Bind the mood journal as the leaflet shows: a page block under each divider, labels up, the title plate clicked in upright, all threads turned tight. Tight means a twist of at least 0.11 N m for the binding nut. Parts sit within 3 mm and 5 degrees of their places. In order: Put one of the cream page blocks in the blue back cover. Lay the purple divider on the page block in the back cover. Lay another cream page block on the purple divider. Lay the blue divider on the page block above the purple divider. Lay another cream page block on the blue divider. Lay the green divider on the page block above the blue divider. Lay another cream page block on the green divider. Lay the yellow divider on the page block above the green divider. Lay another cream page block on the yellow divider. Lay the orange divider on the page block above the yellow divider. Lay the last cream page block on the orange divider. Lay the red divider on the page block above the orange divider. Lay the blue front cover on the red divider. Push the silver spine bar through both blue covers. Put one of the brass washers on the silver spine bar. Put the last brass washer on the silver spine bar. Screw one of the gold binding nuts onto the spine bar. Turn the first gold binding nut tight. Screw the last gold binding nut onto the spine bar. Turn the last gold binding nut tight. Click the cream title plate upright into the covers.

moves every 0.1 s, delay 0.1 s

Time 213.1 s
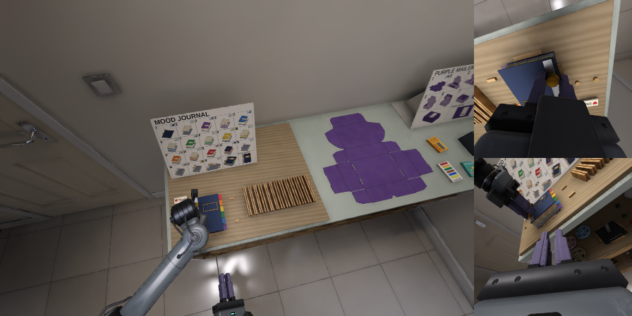C562 R492706245479526594587548506013e569647177 L465708288500600500403500523028e431653215 E500562

hold
L500500500500500500495
hold
L500500500500503500495
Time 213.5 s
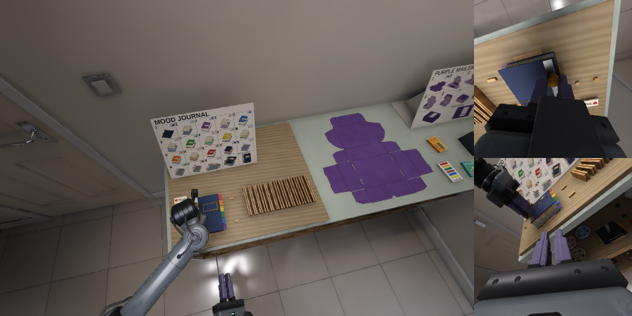C562 R492706245479526594587548506013e569647177 L465708288500600500403500523022e431653215 E500562

L500500500500516500500
L500500500500531500504
L500500500500542500500
L500500500500549500500
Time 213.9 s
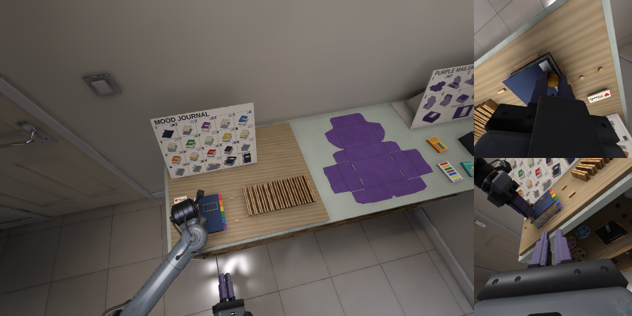C562 R492706245479526594587548506013e569647177 L465708288500600500416500554022e432653213 E500562

L500500500500551500500
L500500500500552500500
L500500500500552500500
L500500500500552500500
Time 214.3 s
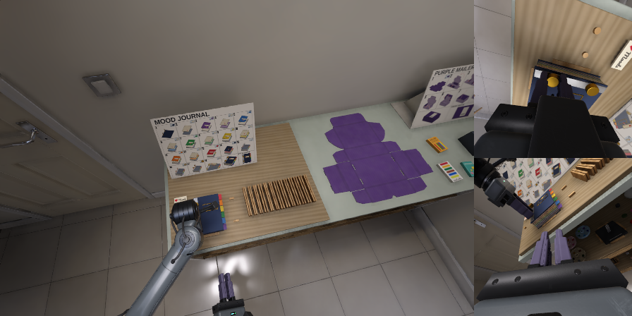C562 R492706245479526594587548506013e569647177 L465708288500600500479500598022e434654208 E500562

L500500500500552500500
L500500500500552500500
L500500500500552500500
L500500500500552500500
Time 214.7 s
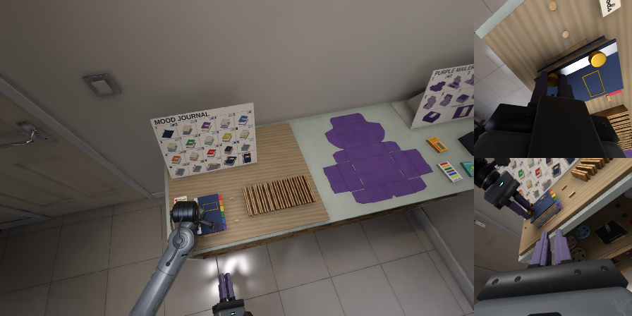C562 R492706245479526594587548506013e569647177 L465708288499600500556500583022e436654204 E500562

L500500500500552500500
L500500501500552500500
L500500501500552500500
L500500501500552500500
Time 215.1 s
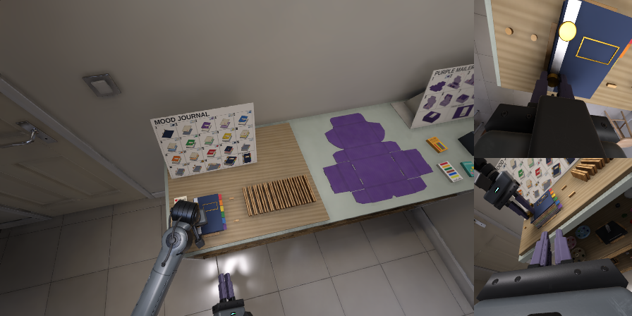C562 R492706245479526594587548506013e569647177 L465708288500600500599500517022e439654201 E500562

L500500500500552500500
L500500500500552500500
L500500500500552500500
L500500501500552500500
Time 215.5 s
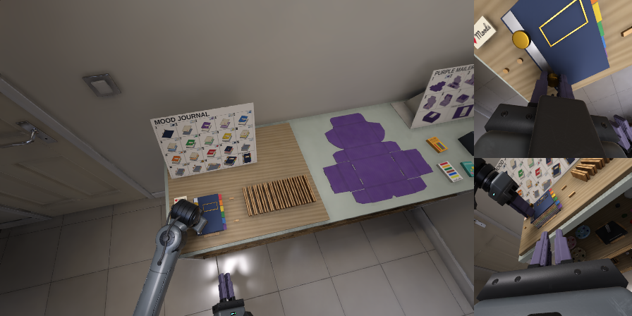C562 R492706245479526594587548506013e569647177 L465708288500600500574500432022e444654200 E500562

L500500501500552500500
L500500500500552500500
L500500500500552500500
L500500500500551500500
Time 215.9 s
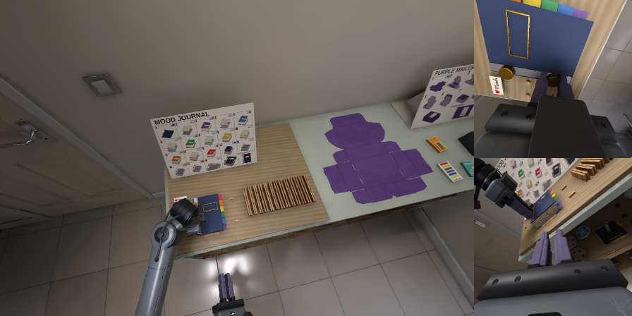C562 R492706245479526594587548506013e569647177 L465708288500600500512500401022e447654201 E500562

L500500500500551500500
L500500500500552500500
L500500500500553500500
L500500500500552500500
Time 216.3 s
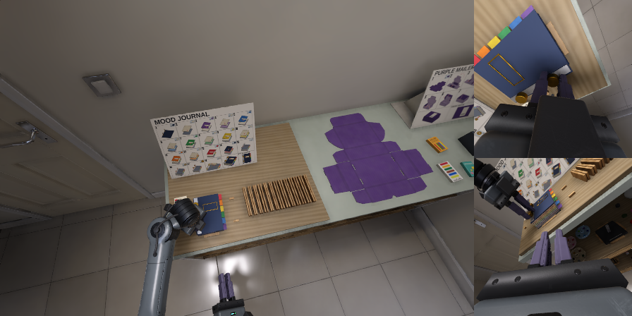C562 R492706245479526594587548506013e569647177 L465708288500600500437500422022e452654204 E500562

L500500500500551500500
L500500500500552500500e507499506
L500500500500553500500e502500502
L500500500500551500500e502500502
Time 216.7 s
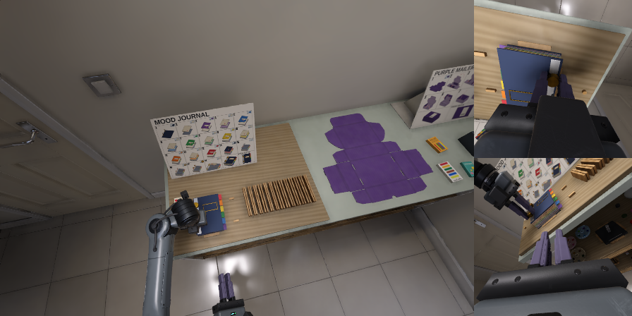C562 R492706245479526594587548506013e568647177 L465708288500600500400500502022e456653208 E500562

L500500500500545500500e502500502
L500500500500537500500
L500500500500521500500
L500500500500507500500
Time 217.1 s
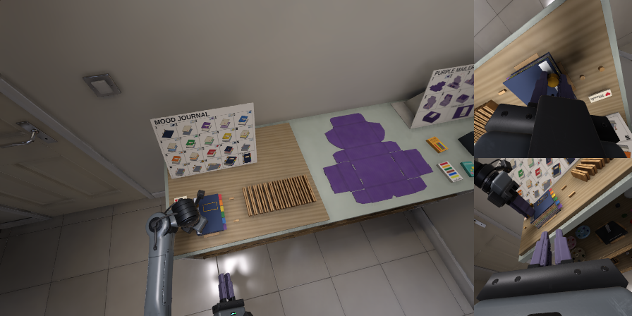C562 R492706245479526594587548506013e569647177 L465708288500600500414500551022e458653209 E500562

hold
hold
L500500500500500500511
hold
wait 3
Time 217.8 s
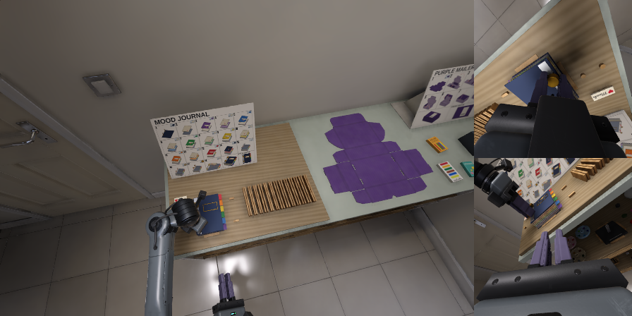C562 R492706245479526594587548506013e569647177 L465708288500600500416500554026e458653209 E500562

hold
L500500500500491500500
L500500500500476500500
L500500500500463500500
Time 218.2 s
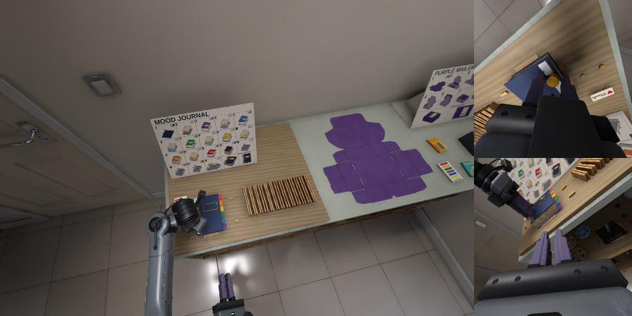C562 R492706245479526594587548506013e569647177 L465708288500600500413500549033e458653209 E500562

L499500500500454500500
L500500500500450500500
L500500500500448500500
L500500500500448500500
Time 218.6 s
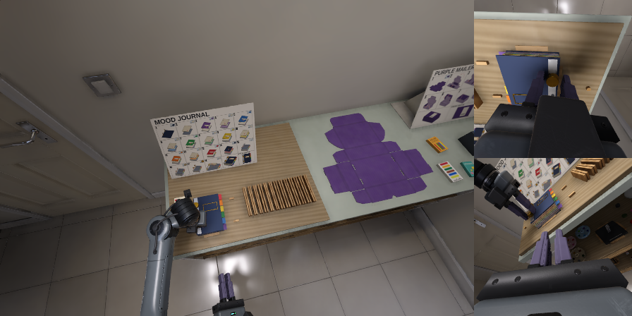C562 R492706245479526594587548506013e569647177 L465708288501600500401500485033e454653205 E500562

L500500500500448500500
L500500500500448500500
L500500500500448500500
L500500500500448501500
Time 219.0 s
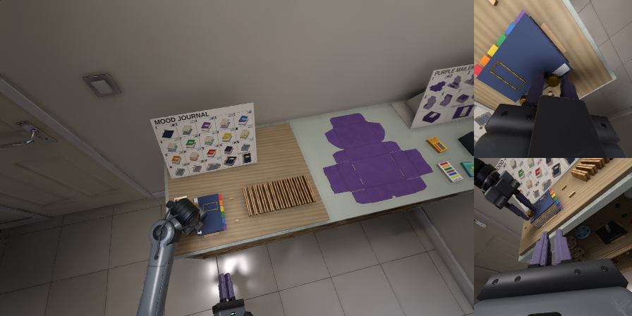C562 R492706245479526594587548506013e569647177 L465708288501600500443500418033e449654202 E500562

L500500500500448501500
L500500500500448500500
L500500500500448500500
L500500500500448500500
